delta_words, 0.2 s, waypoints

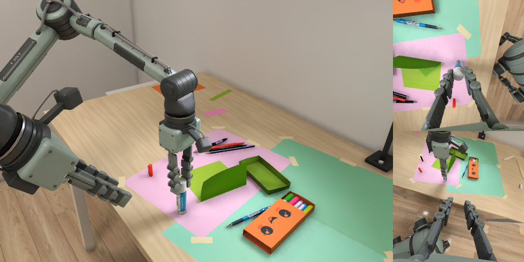R -127 342 402, 48 77 42, 66 0 -75, 30. L -30 497 611, 0 100 0, -62 0 -78, 24. Camera 589, 1 51 86, 100 -1 0

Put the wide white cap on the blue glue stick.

R up 1 near 1 cw 1 L left 1 down 1 away 1 tipaway 0 open 10
